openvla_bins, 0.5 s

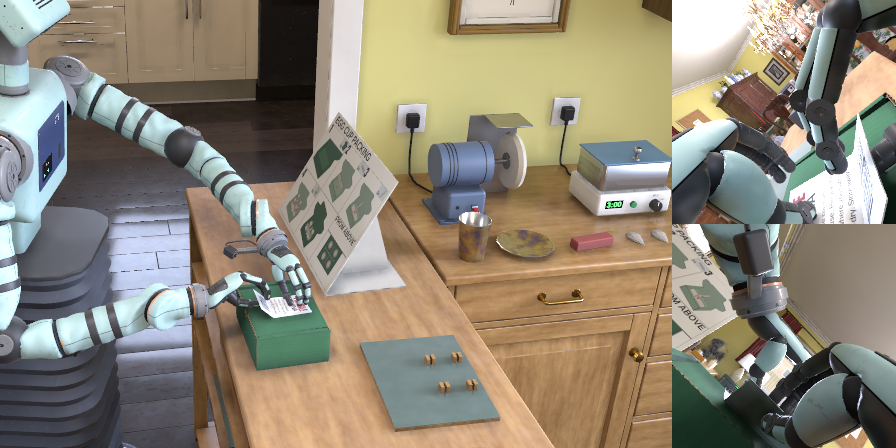R -149 148 1896, 75 42 51, 58 -79 -19, 8, tips 12 30 103, 18 51 105, 3 51 105. L -81 152 1901, 26 97 5, -54 10 83, 29, tips 14 -19 104, 18 -61 105, 3 -60 106. Base. Camera 1106, 5 -89 -46

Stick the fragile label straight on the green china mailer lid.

127 129 129 109 98 183 83 128 123 129 128 128 128 128 129 129 128 128 128 128 128 128 143 127 129 128 128 128 128 128 128 128 128 128 128
